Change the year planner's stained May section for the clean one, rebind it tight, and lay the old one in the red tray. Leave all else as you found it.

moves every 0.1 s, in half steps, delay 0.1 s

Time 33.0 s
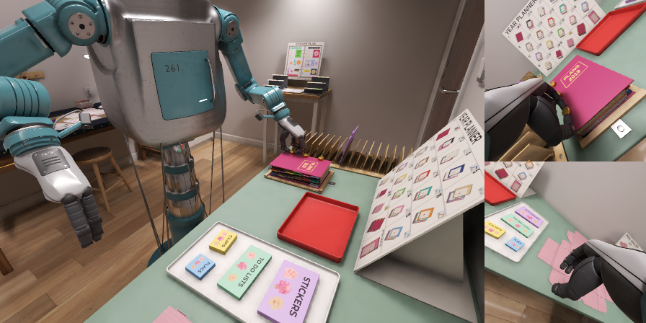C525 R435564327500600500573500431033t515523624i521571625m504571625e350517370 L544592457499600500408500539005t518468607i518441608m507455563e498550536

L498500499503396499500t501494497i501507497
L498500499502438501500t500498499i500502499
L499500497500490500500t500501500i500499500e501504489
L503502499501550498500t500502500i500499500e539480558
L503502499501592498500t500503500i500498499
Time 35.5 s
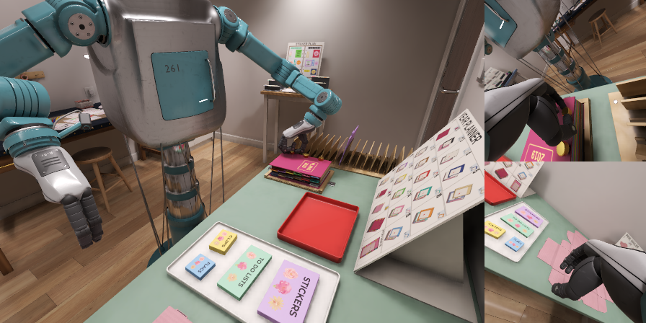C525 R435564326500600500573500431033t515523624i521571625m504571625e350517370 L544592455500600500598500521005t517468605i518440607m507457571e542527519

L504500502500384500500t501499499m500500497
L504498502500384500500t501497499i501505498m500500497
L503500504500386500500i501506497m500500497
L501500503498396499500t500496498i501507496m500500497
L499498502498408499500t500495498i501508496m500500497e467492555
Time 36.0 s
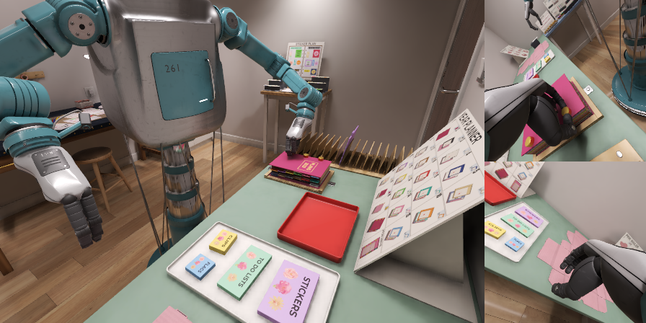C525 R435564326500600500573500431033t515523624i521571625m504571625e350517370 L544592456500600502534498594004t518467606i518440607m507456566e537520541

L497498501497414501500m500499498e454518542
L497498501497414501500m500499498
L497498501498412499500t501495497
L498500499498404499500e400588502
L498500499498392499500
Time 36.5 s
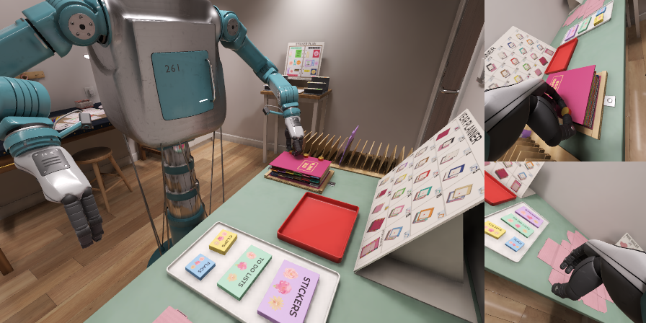C525 R435564327500600500573500431033t515523624i521571625m504571625e350517370 L544592456499600501456499590005t517467606i518440607m507455563e520532548

L500498500499384497500
L500498500501382498500
L500498500501382498500e393582390
L498500499501386498500t501496499i501507496
L498498499501420498500t500498499i500503499
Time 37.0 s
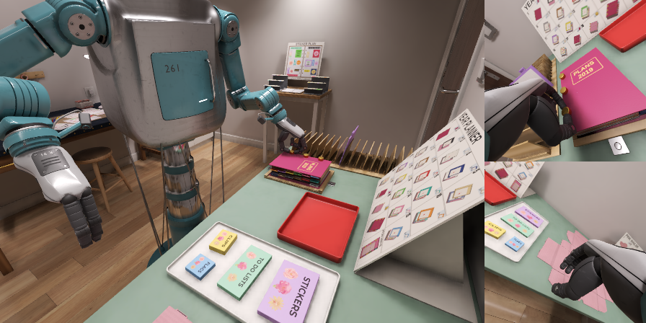C525 R435564327500600500573500431033t515523624i521571625m504571625e350516370 L544592457499600500400499507005t517468606i518440607m507455563e490555526

Lt500501500i500499500
L503500499500528500500
L503500499500578500500t500502500i500499500e555466590
L503500499500606500500t500503500i500498499
L503500499500614500500t499504500i499496500
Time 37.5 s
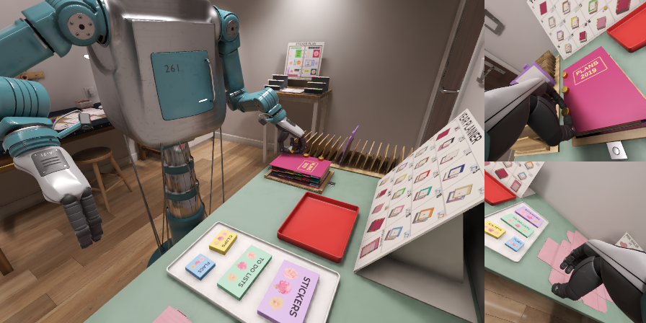C525 R435564327500600500573500431033t515523624i521571625m504571625e350517370 L544592457500600501408499539009t517470606i518438608m507455563e497551535

L502500496497614501500t499507501i499494500m500501505
L498498495497614501500t500504500m500501506
L499498497499610502500m500500506
L500498500499602502500t501499500m500500506
L504498500498592504500t500499500m499500505
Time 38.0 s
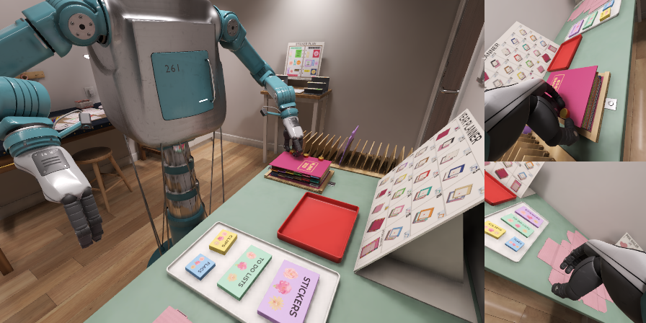C525 R435564327500600500573500431033t515523624i521571625m504571625e350517370 L544592456501600501483499599016t517475607i517432608m507456570e528525547

L504498500499586502500
L503498499499584502500m500500502
L499498497499592502500
L497498496498604504500
L497500496499612502500t501495500i501505500
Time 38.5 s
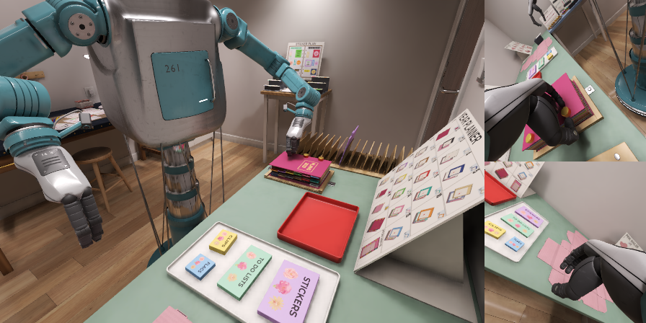C525 R435564327500600500573500431033t515523624i521571625m504571625e350517370 L544592456500600501562499579016t517475607i517432608m506457574e539522536

L497500496499614502500
L496500498500614500500i501505500
L497498501500614500500t500498500i500505500
L498498499503586499500i500505500
L500500500503542499500t499503500i500505500
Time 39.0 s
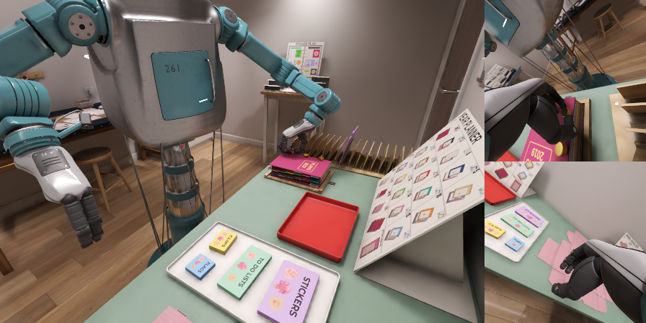C525 R435564326500600500573500431033t515523624i521571625m504571625e350517370 L543592455499600499600501494007t518470607i518439608m506457574e544527513

Lt500500499i501502499
L502500501t500496498i501504497m500500497
Lt501491496i502507495
L503500499500470500500i501508496m500500497
L502500501500426500500t501492497i502510496m500500497
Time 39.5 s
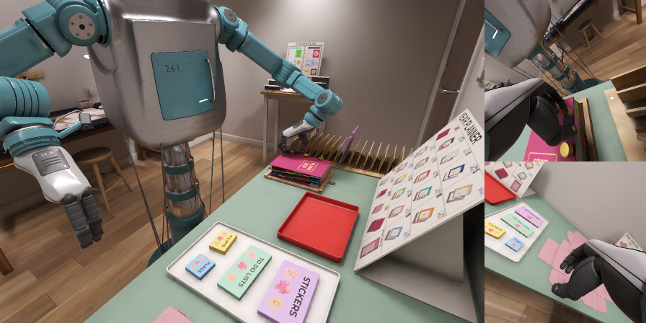C525 R435564326500600500573500431033t515523624i521571625m504571625e350517370 L543592455500600500600500497005t518468606i519440607m507457571e543527514

L502500501500396500500m500500497e486488586
L502500501502386501500m500500497
L503502504500384500500m500500497
L503502504500384500500m500500497
L503502504500392500500
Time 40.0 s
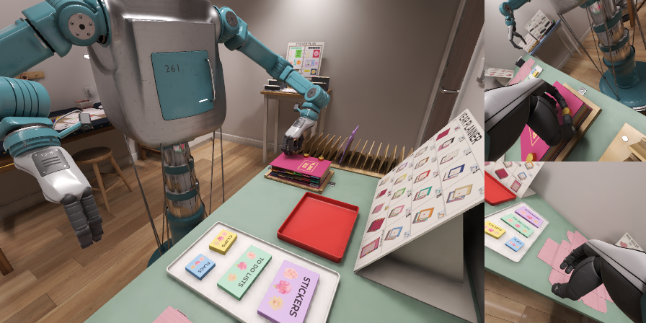C525 R435564326500600500573500431033t515523624i521571625m504571625e350517370 L544592456500600501556499583004t517468606i520440608m507456566e538522537

L498502504500404500500i500509495m500500497e470484559
L498502504498410499500e458510547
L497502501498412499500
L497502501498412499500m500499499e432554523
L497502501500408500500
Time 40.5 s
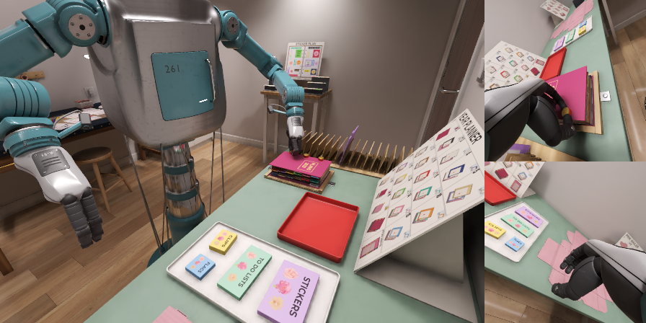C525 R435564327500600500573500431033t515523624i521571625m504571625e350517370 L544592456500600501477499597005t517468606i518440608m507456563e527526548

L497502501500396500500
L499502502500386500500
L499500502500382500500
L499500502501384498500
L499502502501384498500
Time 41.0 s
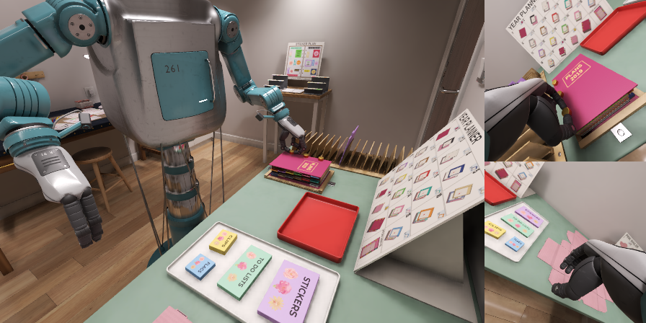C525 R435564327500600500573500431033t515523624i521571625m504571625e350517370 L544592457499600500406499534005t517468606i518440608m507456563e497551534

L498500499501406498500t501496498i501505498
L498500499503452499500t500499500i500501500
L501500498502510501500t500501500i500499500
L503502499500564500500t500502500i500499500
L503502499500600500500t500503499i500498499e574448610
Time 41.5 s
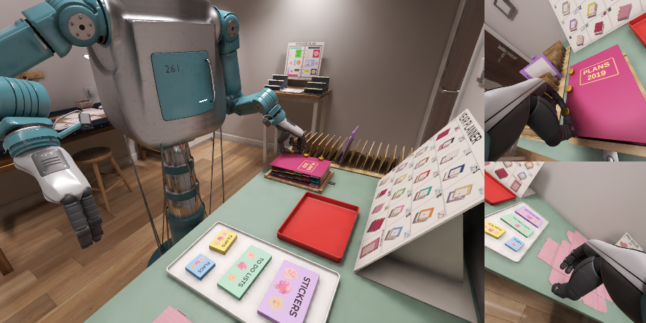C525 R435564326500600500573500431033t515523624i521571625m504571625e350517370 L544592457500600500401500513007t517469607i518439608m507456563e491555527

L503500499500612500500t500503500i500497500
L501500498499614502500t499507501i499493500m500501504
L499500497499616502500t500505500i499494500m500501507
L499498497497612501500t500502500m500501507
L501498498498602504500m500500506
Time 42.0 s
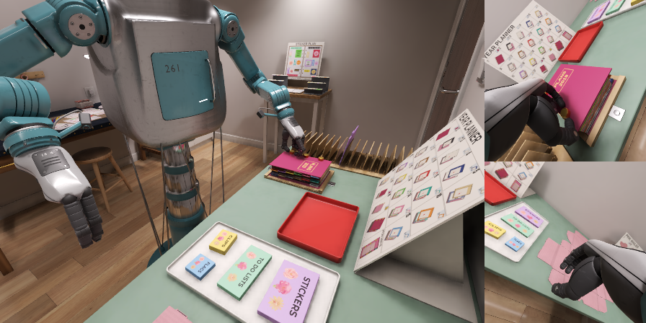C525 R435564327500600500573500431033t515523624i521571625m504571625e350517370 L544592456501600501460499592017t517476607i517432608m507457569e520532548

L503500499498596504500t500499500m500500504
L504500502499590502500m500500503
L504498502497586501500
L499498497499588502500t501495500i501505500
L497498496499600502500
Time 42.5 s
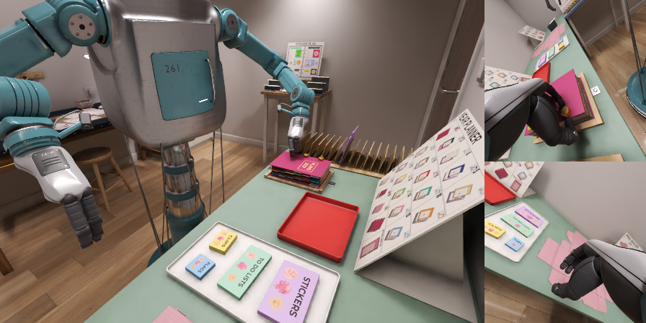C525 R435564327500600500573500431033t515523624i521571625m504571625e350517370 L544592456500600501540499591014t517474607i517433608m507457574e537521541

L497498496499610502500i500505500
L497500496499614502500i500505500
L496500498500614500500t500498500i501505500
L496500498502614501500t500498500i501505500
L498500499503598499500i500500499
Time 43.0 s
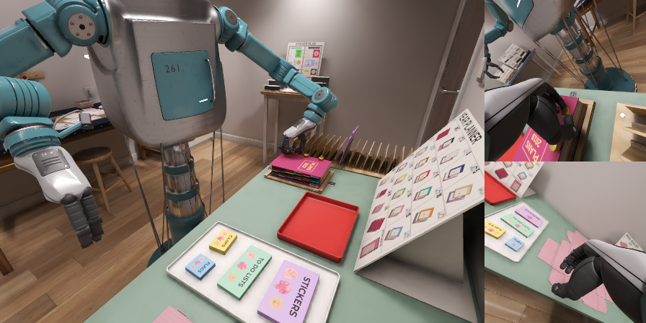C525 R435564326500600500573500431033t515523624i521571625m504571625e350517370 L544592456500600499597500524007t518469607i518439609m507457574e542526523

L500498500503554499500t499498498i500503498
L502500501503500499500t500495497i501507496m500500497
L502500501501442498500t501492496i502510495
L502500501500404500500m500500497e489488581
L504498502500388500500t501491496i502510495m500500497
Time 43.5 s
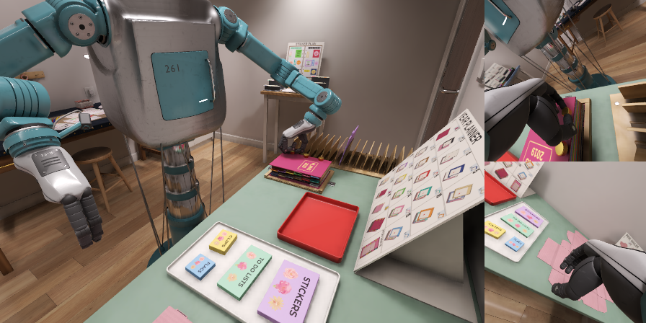C525 R435564326500600500573500431033t515523624i521571625m504571625e350517370 L544592455500600500599500517005t518468606i518441608m507457571e543527516

L504498502500384500500m500500497
L503498504500384500500m500500497
L503500504500386500500m500500497
L501500503500394500500e471480566
L497500501497402501500m500500497e449514553
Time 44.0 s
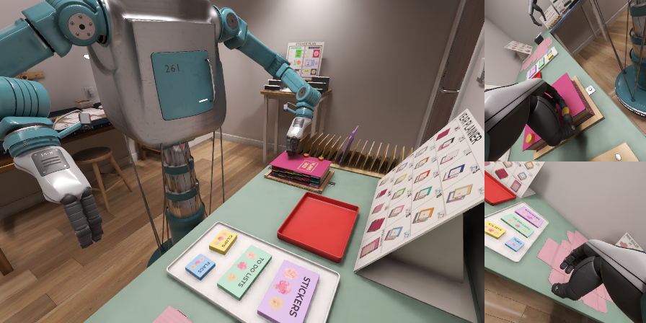C525 R435564326500600500573500431033t515523624i521571625m504571625e350517370 L545592456500600502528498596004t518468606i519440608m507457566e536520542

L496500500497402501500e416556542
L496500500498398499500e392584522
L497500501498392499500m500499499
L499498502498386499500
L500498500500382500500
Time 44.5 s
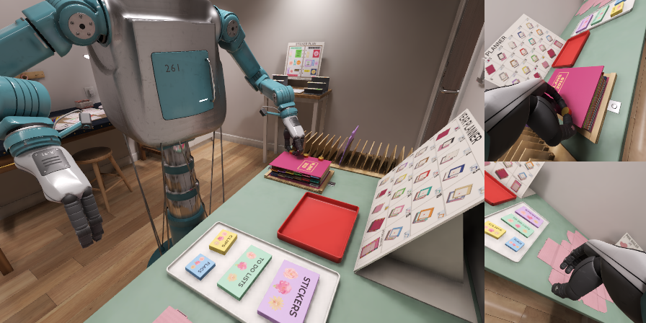C525 R435564327500600500573500431033t515523624i521571625m504571625e350516370 L544592457499600500439499579004t517468606i519440608m507456564e509540545

L500498500501382498500
L498498499501382498500
L498500499501384498500t501493497i501509496m500499499e435550383
L498498499501418498500t501497498i501504498e486524427
L501498498501468498500t500501500i501500500m500501500
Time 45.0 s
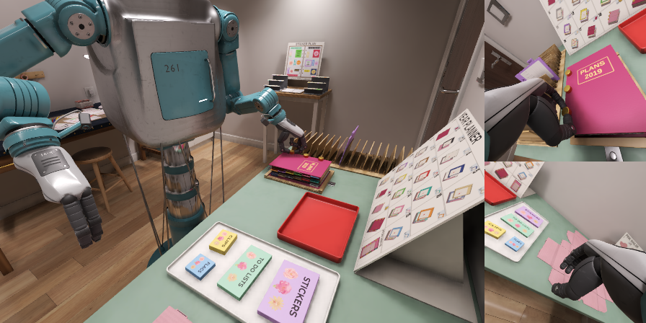C525 R435564326500600500573500431033t515523624i521571625m504571625e350517370 L544592457499600500400499495005t517468606i518440608m507455563e487557521

L503498499500528500500i500499500m500501501
L504500497500578500500t500502500i499498500e555466590
L504500497500606500500t500503500i499498499
L503500499498614499500t500504499i500496499
L501498498497614501500t499507500i499493500m500501505
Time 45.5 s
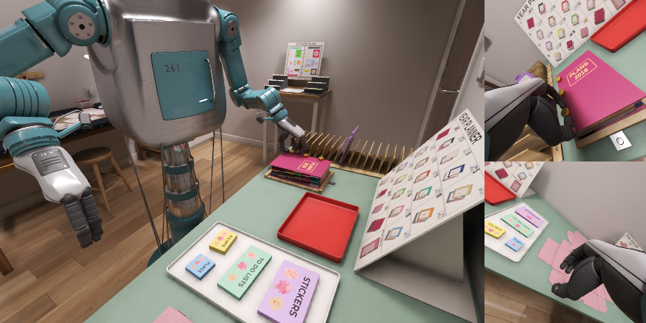C525 R435564327500600500573500431033t515523624i521571625m504571625e350516370 L544592456500600501418500557010t517472606i518437608m507456564e503546540

L499498497499614502500t499504500m500500506
L500498496499608502500t500501500i499497500m500500506
L501498498498600504500m500500506
L502498501498594504500
L505498503497588501500
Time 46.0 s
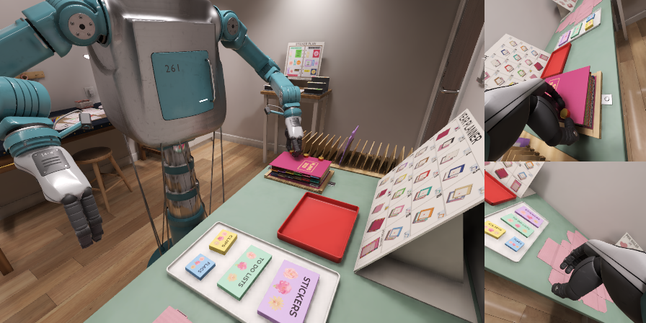C525 R435564326500600500573500431033t515523624i521571625m504571625e350516370 L544592456500600502499498600016t517475606i517432608m507457573e532522546

L504498500497584501500
L499498497499592502500
L497500496499604502500i500501500m500500501
L497500496499612502500t501495500i501505500
L497498496499614502500
